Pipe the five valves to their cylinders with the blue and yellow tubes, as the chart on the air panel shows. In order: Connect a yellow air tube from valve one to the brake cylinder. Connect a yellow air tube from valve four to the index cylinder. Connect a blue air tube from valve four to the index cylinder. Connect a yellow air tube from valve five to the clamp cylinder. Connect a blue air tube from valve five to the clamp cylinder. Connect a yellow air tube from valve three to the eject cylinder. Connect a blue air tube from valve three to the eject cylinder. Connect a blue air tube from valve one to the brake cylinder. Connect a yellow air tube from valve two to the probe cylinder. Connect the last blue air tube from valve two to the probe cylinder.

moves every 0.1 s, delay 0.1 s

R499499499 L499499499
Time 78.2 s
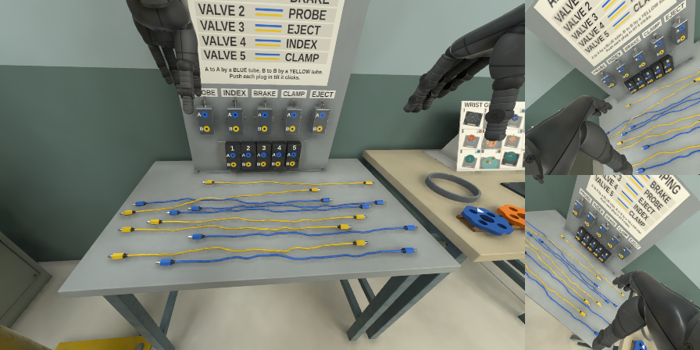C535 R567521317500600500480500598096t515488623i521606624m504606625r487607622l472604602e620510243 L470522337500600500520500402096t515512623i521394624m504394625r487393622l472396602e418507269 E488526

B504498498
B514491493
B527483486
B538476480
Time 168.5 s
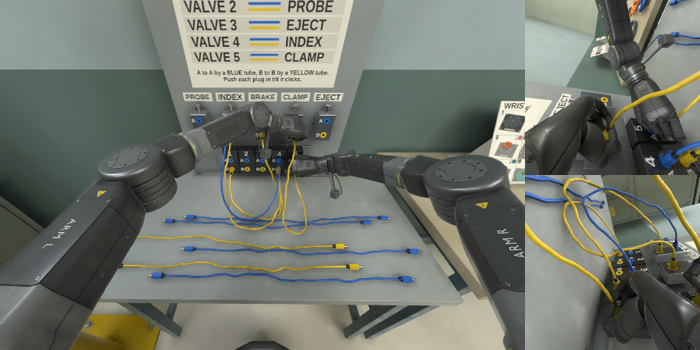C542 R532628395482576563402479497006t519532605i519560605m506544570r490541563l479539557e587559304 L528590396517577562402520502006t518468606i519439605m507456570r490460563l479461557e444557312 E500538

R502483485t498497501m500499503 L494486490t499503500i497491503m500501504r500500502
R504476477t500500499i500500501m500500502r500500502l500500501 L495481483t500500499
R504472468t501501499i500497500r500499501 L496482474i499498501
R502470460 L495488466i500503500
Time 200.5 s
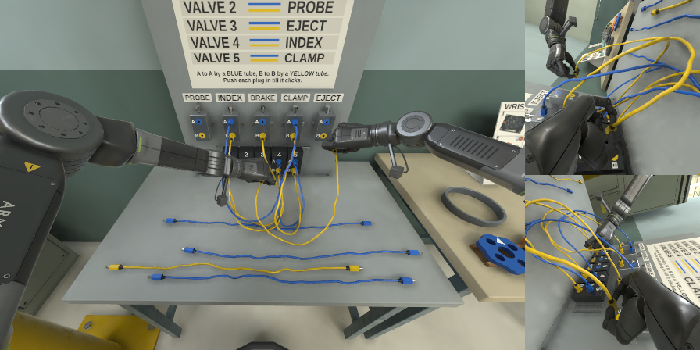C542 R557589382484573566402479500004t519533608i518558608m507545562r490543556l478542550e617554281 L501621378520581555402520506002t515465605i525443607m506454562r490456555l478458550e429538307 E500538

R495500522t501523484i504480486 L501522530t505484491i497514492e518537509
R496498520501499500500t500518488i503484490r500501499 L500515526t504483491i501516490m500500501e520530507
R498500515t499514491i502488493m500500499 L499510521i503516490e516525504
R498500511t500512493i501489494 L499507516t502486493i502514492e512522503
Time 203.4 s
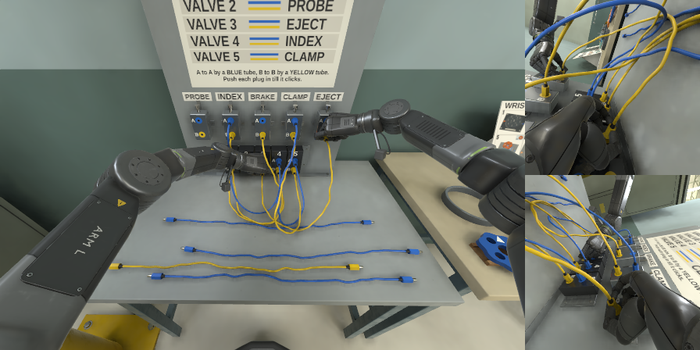C542 R555589398483574565402479499004t518533607i519558608m507546562r490544556l478542550e603557295 L501629396524581553403520513003t518466606i518442608m506454563r490457555l478458550e442562312 E500538

Rt503524485i504479485 Lt501479487i504519487
Lt502477486i505521486
Rt501513493i501488493 Lt500488494i502512494
R500499501t500500499i501500500 L498499501t500501500i500501500
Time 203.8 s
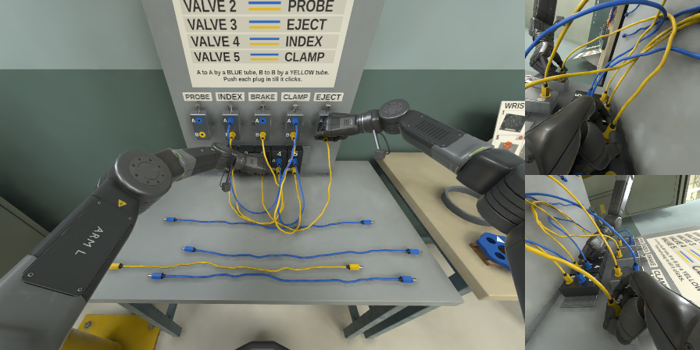C542 R555589398483574565402479499004t518533607i518558608m507546562r490544556l478542550e603557295 L502629396524581553403520513003t518466606i518442608m506454563r490457555l478458550e442562312 E500538

R501499500t500499500i501501500 L498499500i500499500e496503501
R501499499t499498500i501502500 Lt500502500i500498500
R500499496t499497500i500502500 L498499498t500502500i500498499
R499499491i500502500 L498499494t500502500
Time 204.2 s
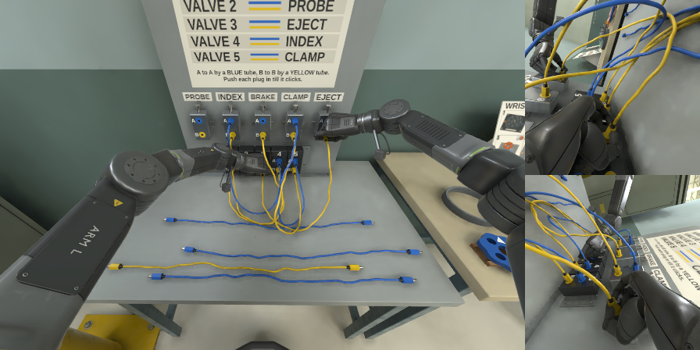C542 R555590398483574565402479499007t518531607i519560608m507546562r490544556l478542550e604557294 L502629396524581553403520513006t518468606i518440608m506454563r490457555l478458550e440562311 E500538

R499498488t500499500 L498498491e489496501
R499498486t500501500 L499498489t500499500e487497499
R499498489i499501500m500499504r500499502l500499501 L499498491t500499500i500498500m500501502r500501502l500501501
R499498493m500498507r500498506l501498505 L499498494i500499500m500501505r500502504l500500503
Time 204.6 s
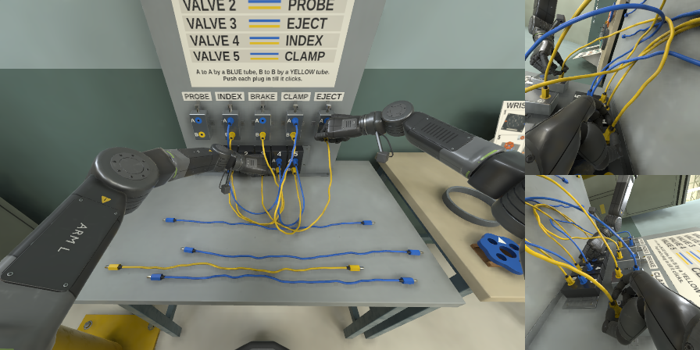C542 R555589393483574565402479499008t517530607i519562608m507545563r490543556l478542551e608556290 L501629393523581553403520512007t518469606i518438607m506455563r490457556l478458550e435559310 E500538

Rm500498507r500499504l500498504 L499499497m500500506r500501503l500501503
Rm500500506r500497504l501498505 Lm500500506r500501506l501502506
Rt500501499m500500505r500498503l500500503 Lm500501505r500500504l501501503
Rr500498503l500500503 Lm500500502r500500502
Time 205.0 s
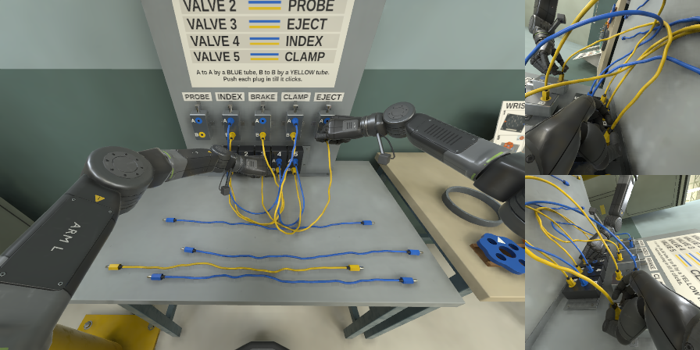C542 R555590393483574565402479499007t517531607i518562608m507544572r490540562l478539557e608556290 L501629392523581553403520512007t518468606i518438608m506456571r490459562l478460556e435559310 E500538

Rr500500502l500500502 Lm500500502r500500502l501501503
Rr500500502l501499502 L499498498m500500502
Rl501500501 L500498498m500501503r500500502
Rr500500502l501500501 Lr500500502l500500501
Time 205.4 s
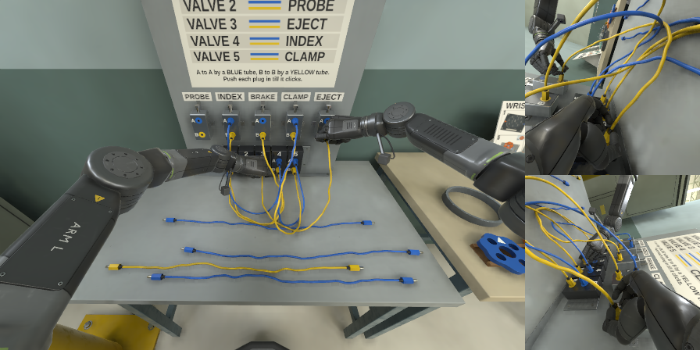C542 R555590393483574565402479499007t517531606i518562608m507543574r490540565l479539559e608556290 L501629392523581553403520512006t518468606i518438608m506457574r490459565l479461559e435559310 E500538

Ll500500501
Lr500501501
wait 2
R498498499t500503500i500497499 Lt500497500i500502500
Rt500505501i500495500 Lt499495500i500505500
Rt500504500i500495500
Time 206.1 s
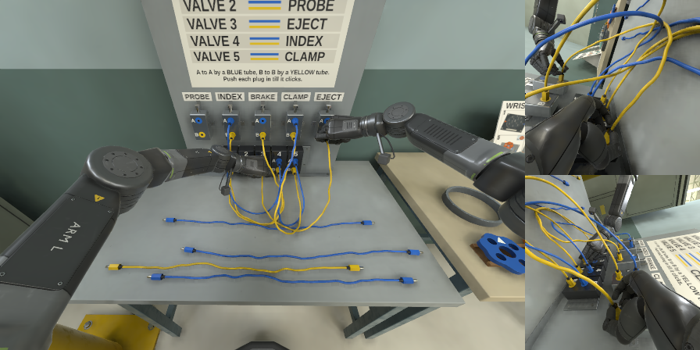C542 R555589393483574565402479499003t517534606i518560608m507543574r490540566l479539560e608556290 L501629392523581553403520512003t518466606i518439608m506457574r490460566l479461560e435559310 E500538

R498498499t500503500i501495500 L500498499i501505500
R499498501i501495500 L500498502t501500500i500505500e503507500
R499498504t500499500i501495500 L499497505t500504500i500505500e505511501
R500499507t500502498i500496498r500501499 L497498508t500499498i501504498
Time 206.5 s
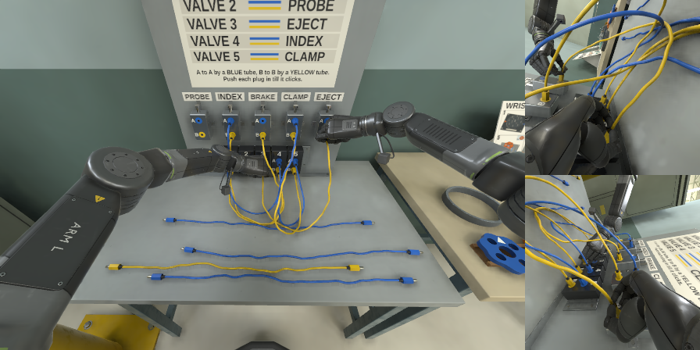C542 R555589394483574565402479499000t518535607i519555609m507543574r490540566l479539560e608556291 L502629393524581553403520512000t519465606i519445608m506457574r490460566l479461560e435561311 E500538

R500500509t501512493i502487492m500500498r500500498l500500498 L496498511t500488494i503511493m500500498r500499498l500500498
R501500512t502521487i504481486m500500497r500500497 L495499514t501480489i504517488m500500497r500500497l501500497
R502501513t502523485i505479484m500500497r500500497l501500497 L495499515t501478487i505519486m500500497r500500497
R502501515m500500497r500500497 L494498517m500500497r500500497l501499497
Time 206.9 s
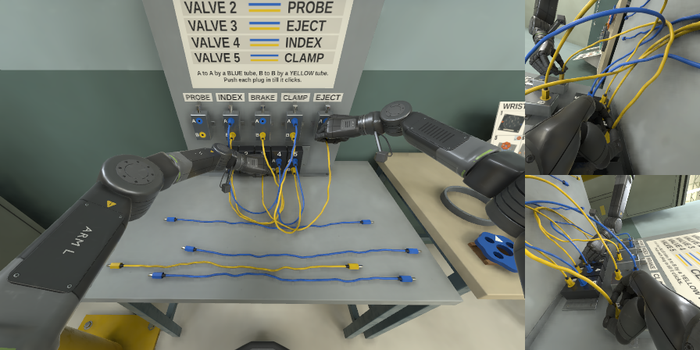C542 R555589397483574565402479498000t519535606i519555608m507543571r490540563l479539557e605557295 L502629396524582553403520513000t520463605i519445607m506457571r490460563l479461557e440565312 E500538

R502502515i504479485m500500497r500500497l501501498 L494500516500499500500m500500497r500500497
R502502512m500500497r500500497l500500498 Lm500500497r500500497l500500498
Lm500500497r500500497l500500498
Rm500500497r500501497l500500498
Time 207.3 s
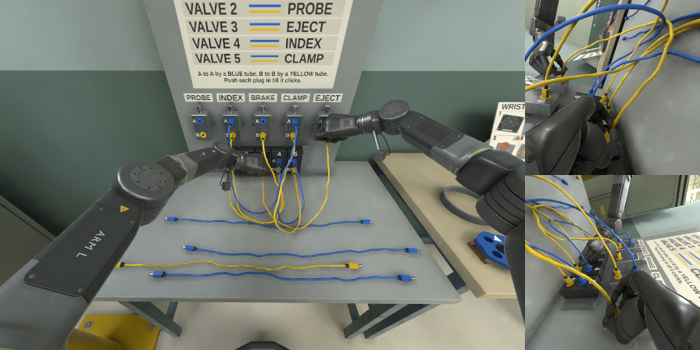C542 R555589398482574565402479498000t520535606i519555607m507544567r490540560l479540555e603558298 L502629398525582552403521514000t521463605i519445607m506457568r490460560l479460554e443567313 E500538

Lm500500497r500499497l500499498
Rm500500497r500501498l500501498
R502503510t500521488i503482488m500500499l500500499 L493499513t500482489i504517488r500500499e496502500
R502503507t499510494i501493495m500500503r500500502l501500502 L493499509t498493497i501507495m500500502r500500503l501501502e487498500
R502503503t498498499i499507499m500501507r500499504l501499506 L493499505t497505501i499493500m500500505r500501504l500501504
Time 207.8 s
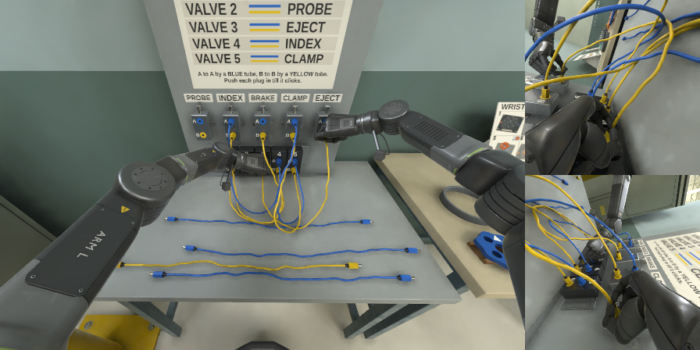C542 R555589398483574565402479498000t520535606i519555607m507544565r490541558l478540553e604558297 L502629398525582552403521514000t521462605i519445606m506457565r490459557l479459552e441568313 E500538

R502502500t497493501i498512501m499501508r500500507l500499505 L493498501t497510503i499489502r500500507l500502504
R502499496t497491503i498512502m499500506l500499504 L494494496t496512503i498488502l500500502
R502492492t497489504i498511503m500500502l500500502e509492493 L494487492t497509502i498489503m500500502l500500502
R501487486t499496500i499503500m500500501r500500502 L494480485t499503500i498492502m500500505r500500502
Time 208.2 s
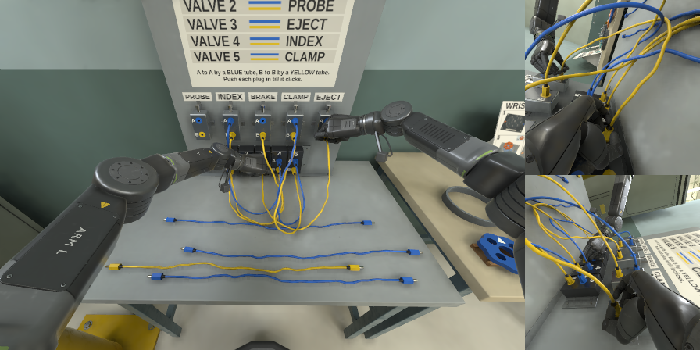C542 R556590395483574565402479499012t518528607i518567607m506544573r490540565l479539559e607556291 L500628394524582553403520512012t517472607i518434607m506457570r490460565l479461556e433562310 E500538

R502481479t500500499i500499500m500500501 L493473477t501500499i500500501l500500502
R503484472 L494470468i501503500
R503489466 L496470461l501500502
R503496464500503499500i500499500 L498470455t500499500i500502499
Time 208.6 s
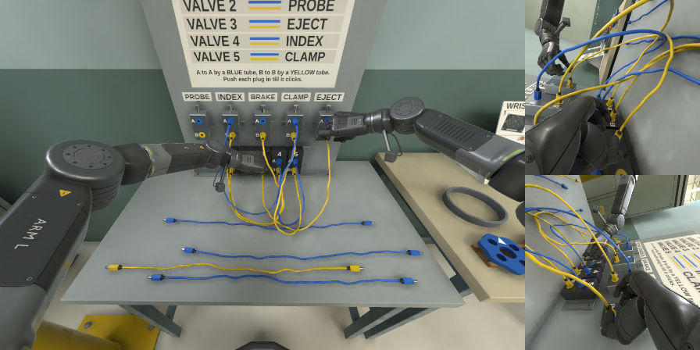C542 R557584387483574565402479499014t517527607i517567608m506544574r490540566l479539559e615553284 L498619385523581553403520512014t518473606i517432608m506457574r490460566l478461559e421549307 E500538

R502499466499508498500e523486471 L498469452
R501500468499512498500 L498469450
R501500470499515498500 L497469450
R502502471499516498500 L495473453500496501500
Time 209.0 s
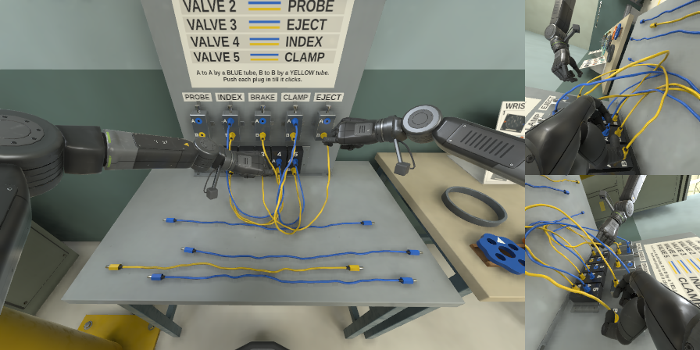C542 R558584375493574566402481511014t517527607i517567608m506544574r490540566l479539559e623547273 L498608367523581553403520512013t517473606i517433608m506457575r490460566l479461560e410535300 E500538

R503502473499516497500 L491477460500489502500
R505504474498516498500 L483485468500483503500
R506506474498516498500 L476490474500481504500
R508507475499516498500 L469496479500480504500
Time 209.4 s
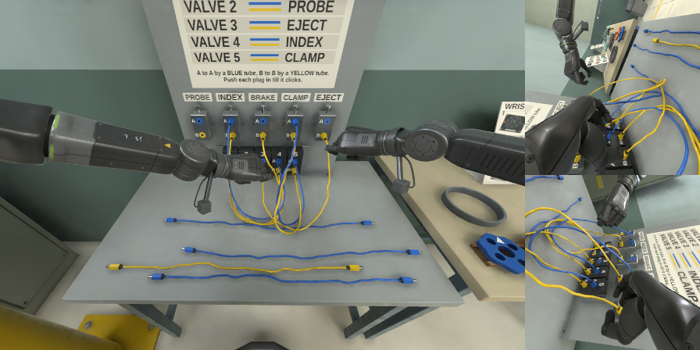C542 R561586365509575565406484531014t517527607i517567608m506544574r490540566l479539559e626539266 L493600353513582557402518497012t517473606i517433608m506457575r490460566l479461560e407520292 E500538

R510508477499517497500 L465500484500480504500
R512510480499517497500 L463504489500480504500e493487486
R513511483499517498500 L462505492500480504500e489496489
R515514484499517498500 L461506493500480505500e484504491
